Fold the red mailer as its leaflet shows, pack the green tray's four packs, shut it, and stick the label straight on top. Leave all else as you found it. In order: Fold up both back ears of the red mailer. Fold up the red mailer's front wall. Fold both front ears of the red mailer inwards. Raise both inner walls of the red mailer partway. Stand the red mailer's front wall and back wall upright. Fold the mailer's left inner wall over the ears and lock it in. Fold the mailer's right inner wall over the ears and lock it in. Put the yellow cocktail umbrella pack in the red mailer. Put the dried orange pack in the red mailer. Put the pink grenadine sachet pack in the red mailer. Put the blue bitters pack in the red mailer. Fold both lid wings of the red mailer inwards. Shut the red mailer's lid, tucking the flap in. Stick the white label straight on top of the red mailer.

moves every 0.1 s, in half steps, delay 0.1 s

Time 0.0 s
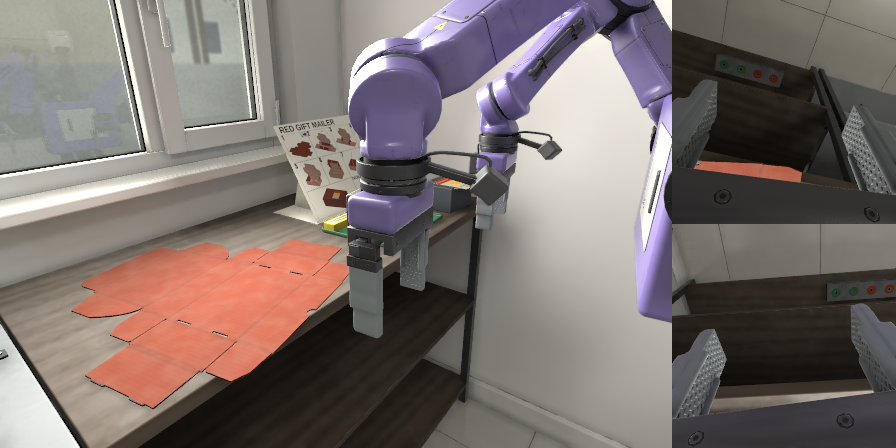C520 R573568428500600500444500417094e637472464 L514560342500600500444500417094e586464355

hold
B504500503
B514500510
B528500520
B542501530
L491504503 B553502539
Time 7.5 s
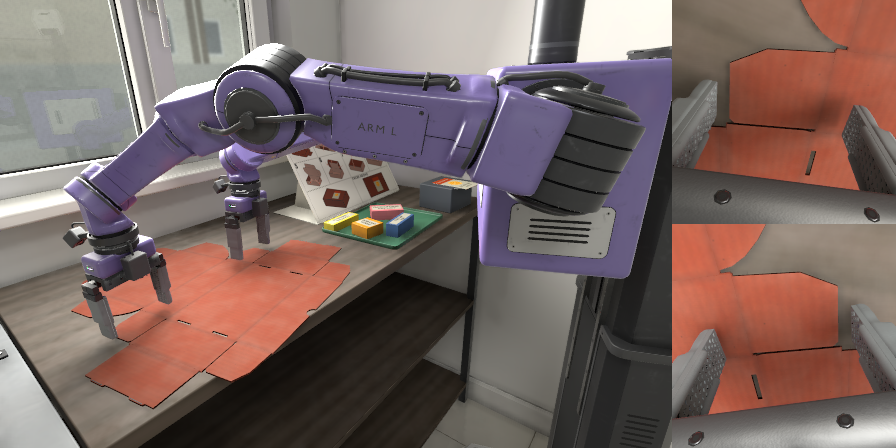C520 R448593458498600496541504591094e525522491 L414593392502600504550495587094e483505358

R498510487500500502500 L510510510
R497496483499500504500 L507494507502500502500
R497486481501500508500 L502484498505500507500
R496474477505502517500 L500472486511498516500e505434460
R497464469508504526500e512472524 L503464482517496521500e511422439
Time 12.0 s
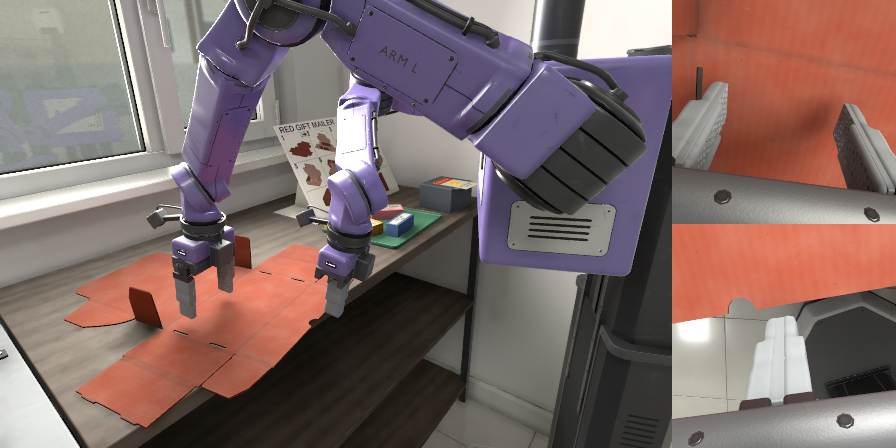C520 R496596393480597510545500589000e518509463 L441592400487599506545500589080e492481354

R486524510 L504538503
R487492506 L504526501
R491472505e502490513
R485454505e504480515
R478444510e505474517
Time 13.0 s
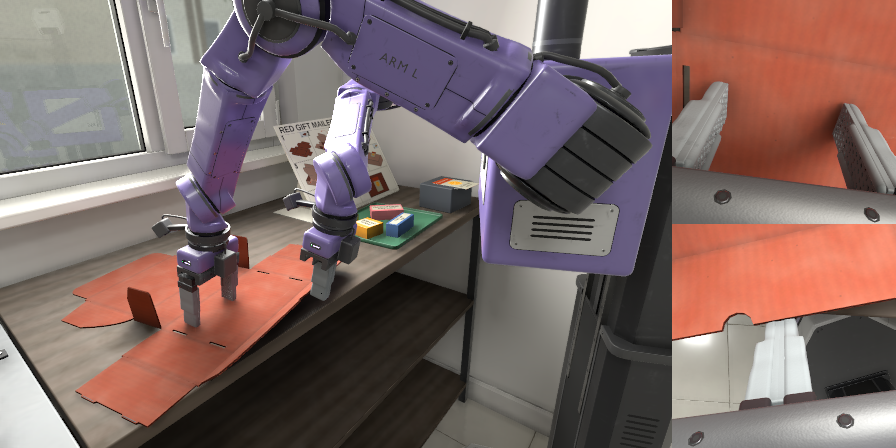C520 R488585398478597511546500589000e520503468 L441595400486599507546500589080e491482355

R433490533e502504514
R438504530505500507500e499512508
R440514530503500507500e499514508
R447522527e497520506
R453526524
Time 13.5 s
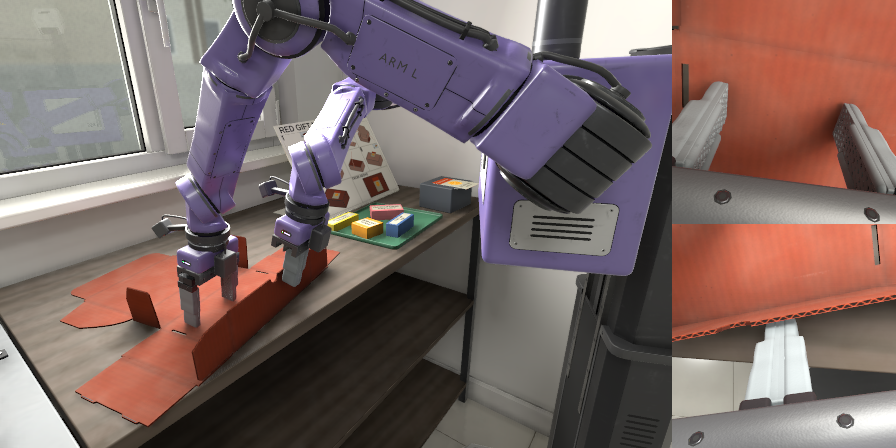C520 R476584404474596513546500589000e520505470 L441595400487599507546500589079e491482355

R469520517
R484510507
R514492492
R540480481498506498510
R565484479492532501507e507466497
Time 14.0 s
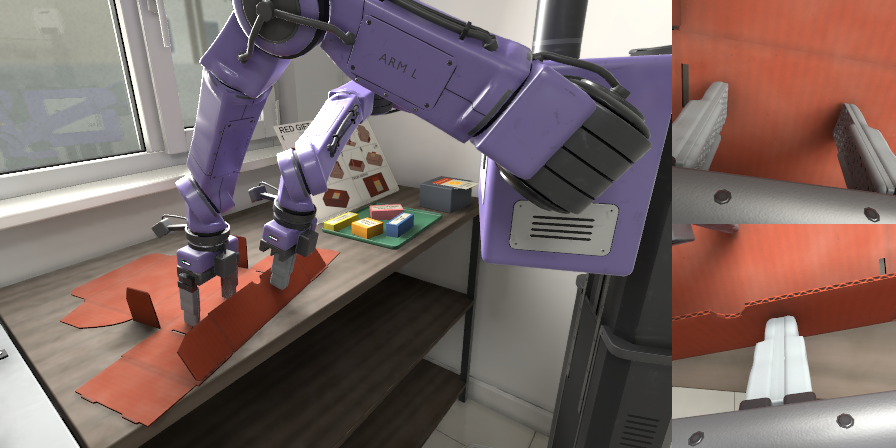C520 R472586406472595513545501589000e520507471 L441595400487599507546500589079e491482355

R580498485483560503508e508464499
R587510503476582508500e511460506
R586514521474588508504e515454517
R575512546474590508500e520454534
R564512564477590506503e524458547
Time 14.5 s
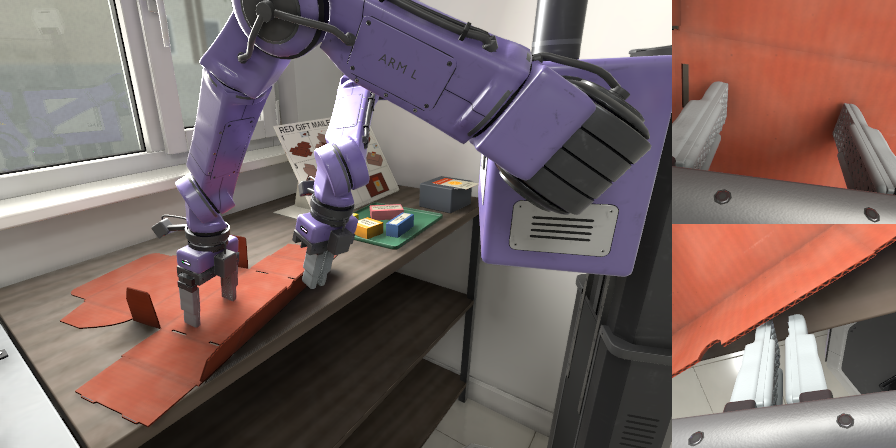C520 R491585405474596512581515556010e523496473 L441595400487599507546500589079e491482355

R551510578477592506500e529462558
R542512584477592506507e532466560
R534518587477592506500e534474563
R528526586479588506500e532484558
R520530572481574505500e526494549
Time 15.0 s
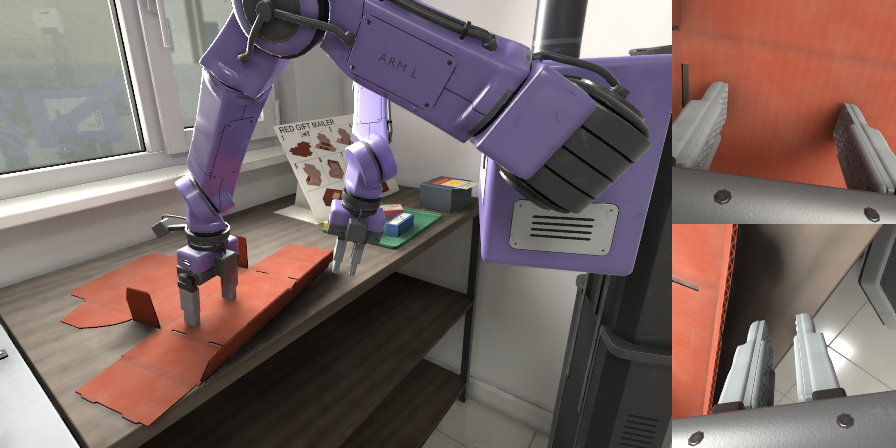C520 R502588422476596512596525488020e530489486 L441595400487599507546500589079e491483355

R511528555487558504500e516500535
R503518529492534501500e507502517
R498510512e503502507
hold
hold
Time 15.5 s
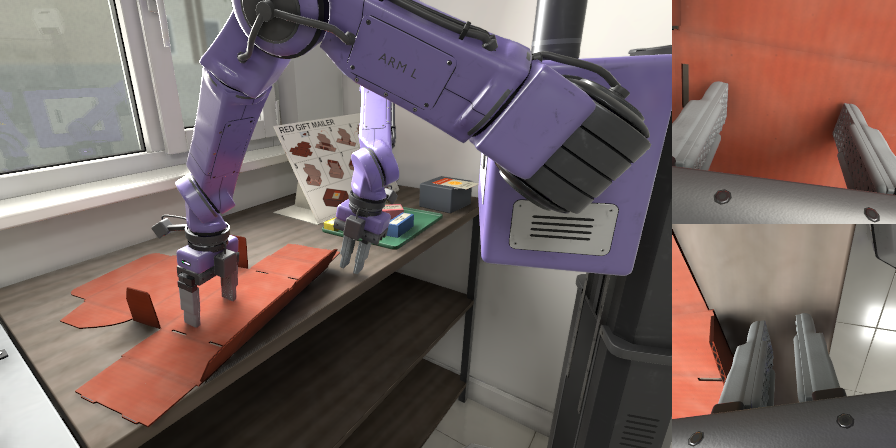C520 R505592431478597511586525455020e532489491 L441595400487599507546500589079e491482355

hold
hold
hold
R496502501
R494502501
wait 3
R475500514500498500500
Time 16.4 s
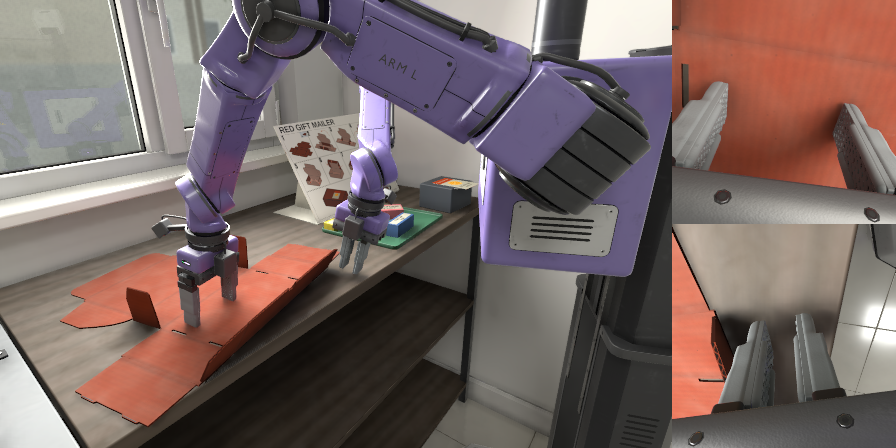C520 R504592431478597511586525455020e532490491 L441595400487599507546500589079e491483355

R457496527500494500500
R451488526
R461482512500496500523
R467480490e497500495
R468480474500500500540
